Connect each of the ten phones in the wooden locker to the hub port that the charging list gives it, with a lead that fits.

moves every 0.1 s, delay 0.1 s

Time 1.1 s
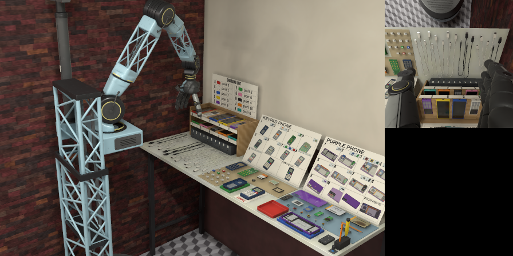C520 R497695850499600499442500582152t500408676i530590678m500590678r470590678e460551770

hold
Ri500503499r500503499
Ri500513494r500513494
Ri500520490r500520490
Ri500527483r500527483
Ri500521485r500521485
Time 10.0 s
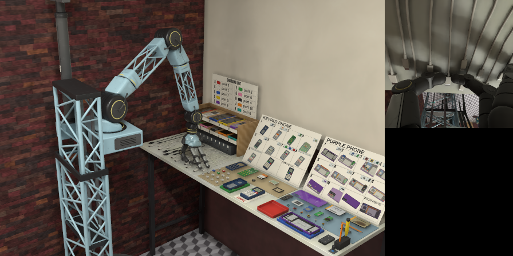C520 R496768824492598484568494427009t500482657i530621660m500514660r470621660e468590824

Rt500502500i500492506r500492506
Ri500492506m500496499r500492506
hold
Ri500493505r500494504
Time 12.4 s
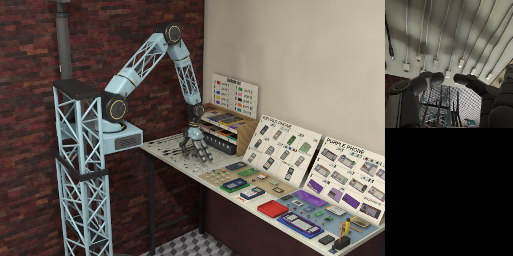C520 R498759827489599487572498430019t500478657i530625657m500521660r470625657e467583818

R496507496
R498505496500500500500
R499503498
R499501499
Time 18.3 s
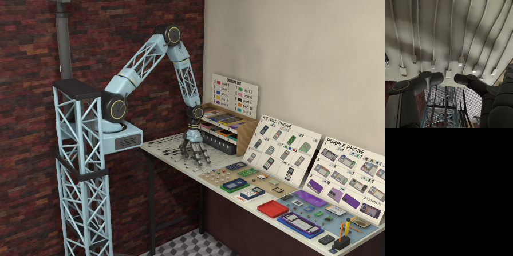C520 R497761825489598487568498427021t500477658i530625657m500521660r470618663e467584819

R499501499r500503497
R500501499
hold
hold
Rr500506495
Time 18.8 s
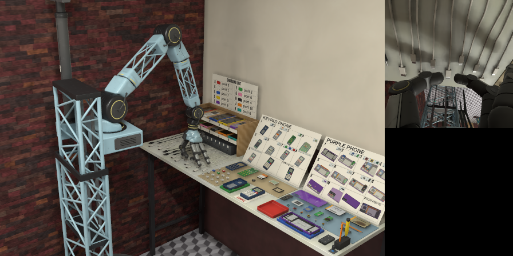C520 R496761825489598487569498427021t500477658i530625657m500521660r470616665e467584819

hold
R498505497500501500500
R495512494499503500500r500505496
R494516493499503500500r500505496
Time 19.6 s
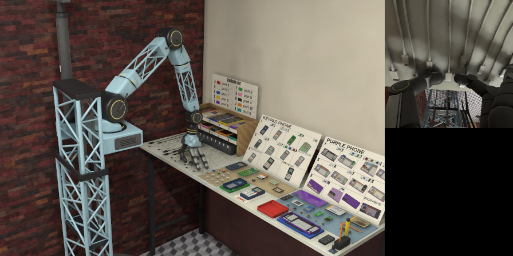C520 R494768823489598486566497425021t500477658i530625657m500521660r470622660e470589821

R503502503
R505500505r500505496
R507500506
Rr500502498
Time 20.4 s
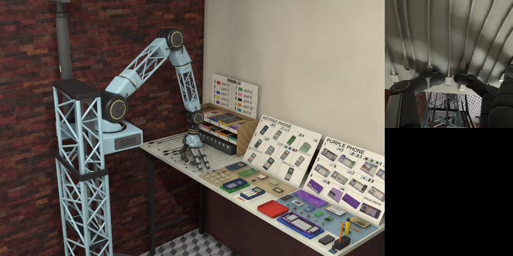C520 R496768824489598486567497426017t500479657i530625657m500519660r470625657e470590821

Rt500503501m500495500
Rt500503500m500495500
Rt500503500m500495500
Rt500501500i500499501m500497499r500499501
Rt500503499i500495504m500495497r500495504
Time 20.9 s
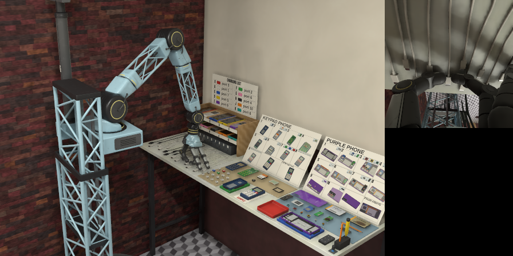C520 R496768824489598486567497426009t500482658i530625656m500514661r470625657e470590821

Ri500494506m500494497r500493506
Ri500493506r500493506
Ri500493506r500492506
Ri500492506r500495504
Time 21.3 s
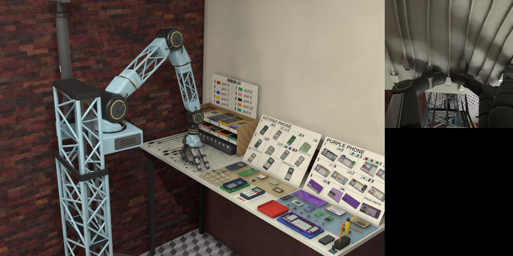C520 R496768824489598486567497425008t500482658i530623659m500514660r470616664e470590822

hold
Rm500495498r500498501
R500501500t500501499i500497503m500498499r500502498
R499500500t500498500i500501499m500503500r500508493
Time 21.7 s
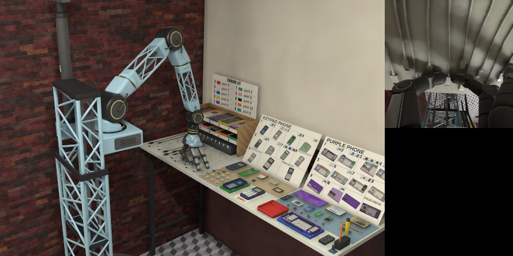C520 R496768824490598486566496425008t500482658i530621660m500514660r470613666e469590822

R498501498t500497500i500503497m500506500r500511491
R497501497t500496500i500504496r500509493
R498501497
R499501499i500503498
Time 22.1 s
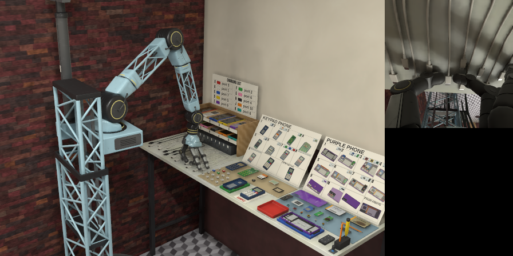C520 R496768824489598486567497425017t500479658i530625657m500519660r470625657e469590822

Ri500501500
Ri500499501
Rt500503501m500498500
Rt500505501m500495500
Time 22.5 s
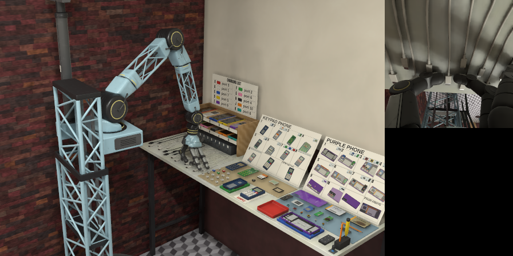C520 R496768824489598486566497425017t500479658i530624657m500519660r470625657e470590822

hold
Rt500499500m500495500
Rt500501499m500497499r500499501
Rt500503498i500498501m500495497r500497503
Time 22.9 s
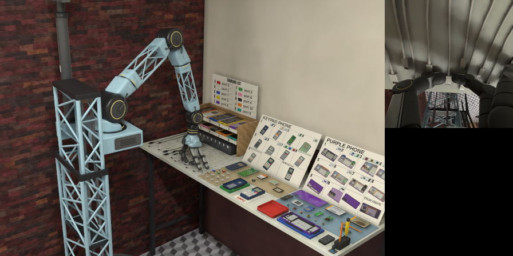C520 R496768824489598486566496425011t500481658i530623658m500515661r470625657e469590822

Ri500496503r500495504
Ri500495504r500494505
Ri500496504m500496498r500495504
Ri500496503r500494505
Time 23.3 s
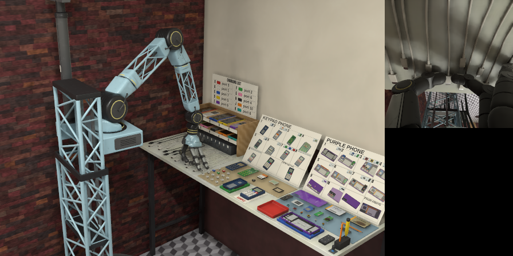C520 R496768823490598485566496425008t500482657i530621660m500514659r470619662e469590823

Ri500496503
hold
Rt500503499i500496503m500495498
R499501500501500501500t500504499i500495504
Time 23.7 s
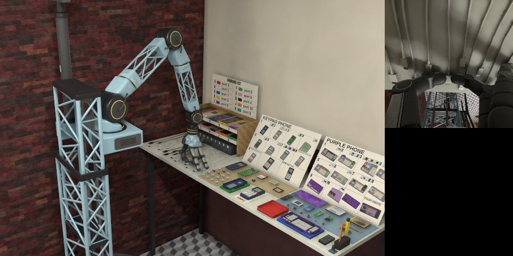C520 R496768823490598485566495425008t500482657i530620661m500514659r470614666e468590823

R500499500500500501500t500504498i500494505m500494497r500498501
R500496500500500501500t500505498i500493505m500493497r500497502
R499494501i500493505m500492496r500495503
R500495500t500506497i500495504m500491496r500493504
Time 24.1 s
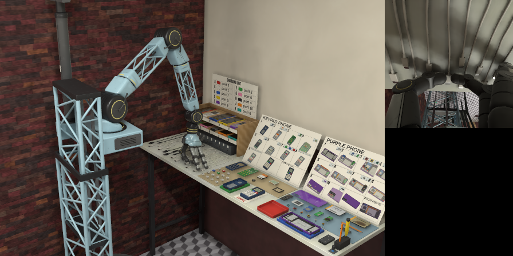C520 R496766824491598485566495425007t500483658i530612668m500514660r470611668e467588823

Ri500497502r500493504
Rt500505498m500492497r500492505
Rt500504498m500494497r500492504
Rm500493497
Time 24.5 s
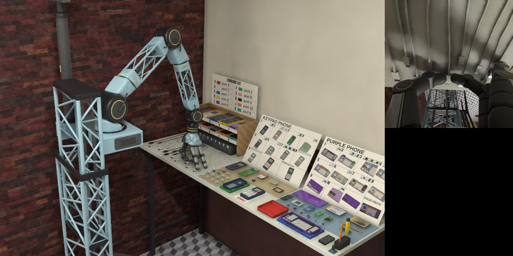C520 R496766823490598485566495425007t500483658i530609670m500514660r470601673e467588822

Rt500505497i500499500m500492496
Rt500507496i500501500m500489494r500497501
R499498500t500510495m500485492r500498501
R500496500500500500500m500484491
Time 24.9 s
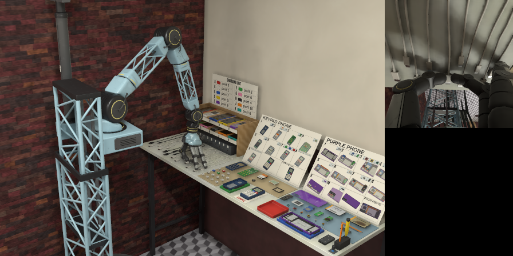C520 R496766823490598485566495425007t500483658i530609670m500514660r470598675e467588823

R500495500i500498501m500486492r500498501
Rt500506497i500495503m500490495r500497501
R500498500i500495503m500491496
Ri500495503
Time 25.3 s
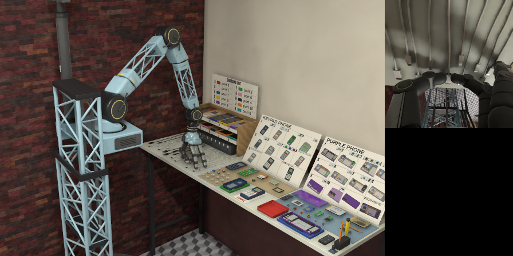C520 R496764823490598485566495425007t500483658i530605672m500514660r470595676e466587822

hold
Ri500497501m500491495
hold
R501493501502493501500t500505497i500498501m500493496
R501482502503483502500t500504498i500496502
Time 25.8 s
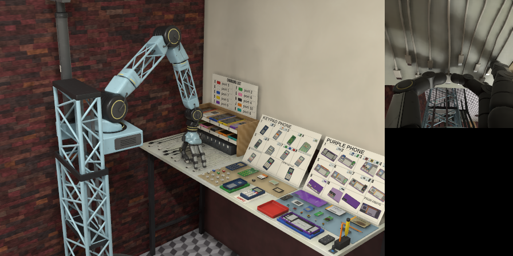C520 R496764824490598485566495425007t500483658i530601674m500514661r470594676e466586821

R504473504505470502500r500501500
R505471508507460503500i500498501
R509476512507454503500t500505497i500498500m500492496
R512481514507453503500
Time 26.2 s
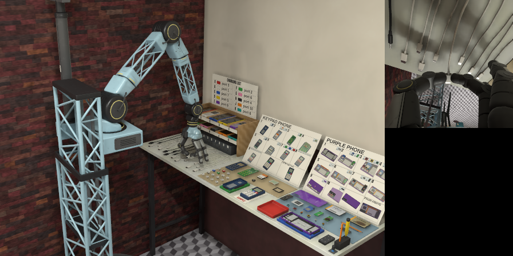C520 R497755826493599488589501454007t500483659i530598675m500514661r470595676e466578814

R513487517506453502500t500506496i500498501m500491495e517492473
R513491519506453501500
R515495520506453500500r500499500
R516497521506453499500
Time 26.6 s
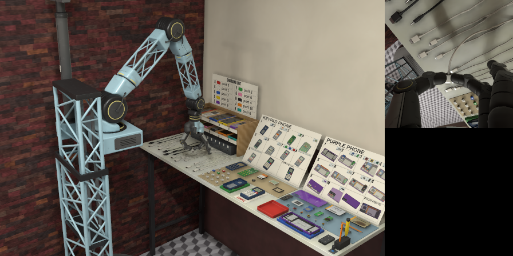C520 R502749832496600493598505519006t500483658i530596676m500513660r470595676e472575803

R519500524506453498500i500499500
R519503524505452498500t500506498
R518505523504452497500t500504499m500497500
R514504517503465497500t500500502i500531480m500501504r500531481
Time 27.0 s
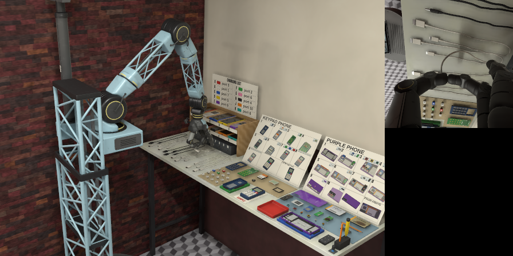C520 R509749841500600499565501576000t500487656i530594677m500507656r470594676e479577797

R507503509502483498500t500503501m500500503
Rt500500501i500523484m500502502
Rt500503499i500505496m500497499r500505496
R500500500500500500500i500497502r500495504
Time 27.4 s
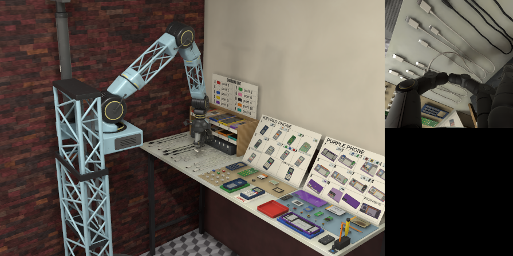C520 R513750845502600503537497593000t500487658i530624658m500508660r470623658e484580795

Rt500504497i500495504m500494497r500493506
Rt500502499i500494505m500498499r500492506
Rt500502499i500492506m500498499r500493505
hold
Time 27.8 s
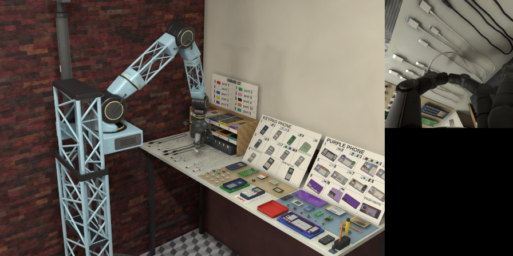C520 R513751846502600502537497593000t500488658i530618662m500507659r470616664e484580795

Ri500496503r500496503
Ri500497502
Rm500498499
Ri500498501
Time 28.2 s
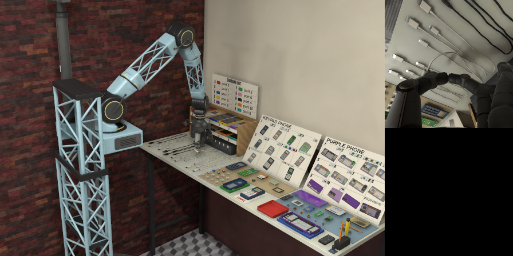C520 R513751846502600502537497593000t500488658i530612667m500507659r470611668e484580795

Rt500501499
hold
Rm500499499
hold
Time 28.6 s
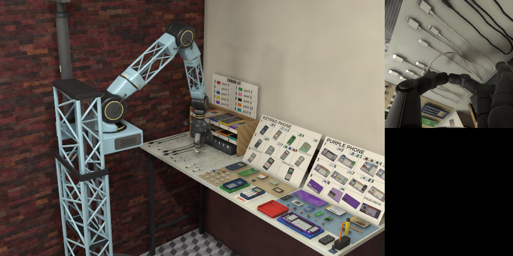C520 R513751846502600502537497593000t500487658i530610668m500507659r470611668e484580795

hold
hold
Rm500498499
hold
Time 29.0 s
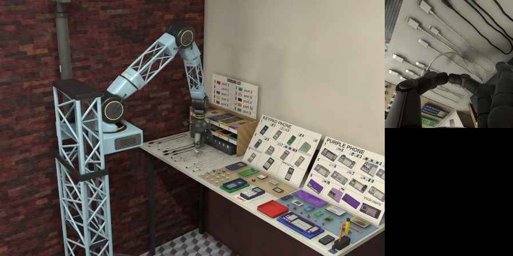C520 R513751846502600502537497593000t500487658i530610668m500508659r470611668e484580795

hold
hold
hold
hold
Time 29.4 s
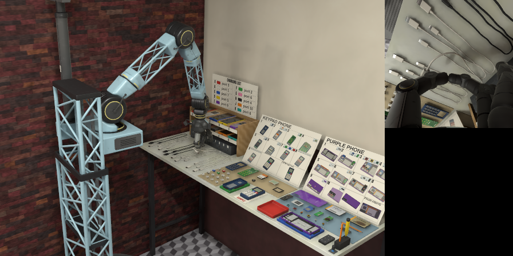C520 R513751846502600502537497593000t500487658i530610668m500508659r470611668e484580795

hold
hold
hold
R500497500
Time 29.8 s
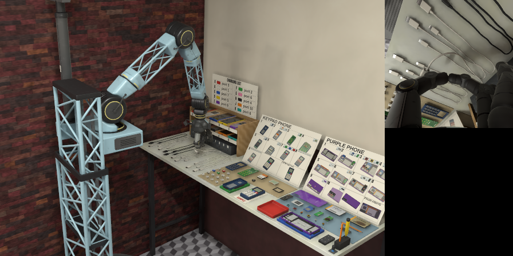C520 R513751846502600502537497593000t500487658i530610668m500508659r470611668e484580795

R500495500t500499499i500504498m500502500r500504497
R500493500t500493500i500510493m500509501r500510493
R500494499t500490500i500512490m500513501r500513490
R500496500r500510492
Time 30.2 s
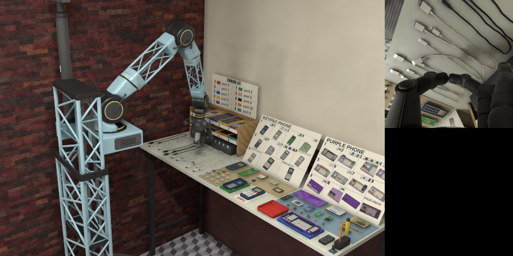C520 R513749846502600503537497593005t500484658i530617663m500513660r470618663e483579794

Ri500506495
R500500500
hold
hold
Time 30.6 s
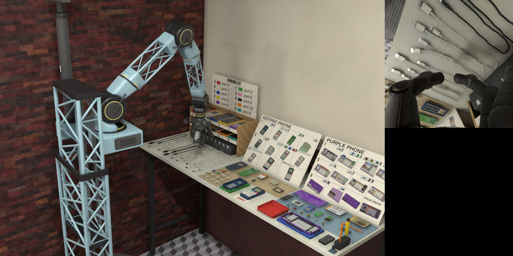C520 R513748846502600502537497593020t500478658i530625656m500521660r470624658e483578794

hold
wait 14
R497496498498510500500
R492493496495521500500
R485496492493533500500
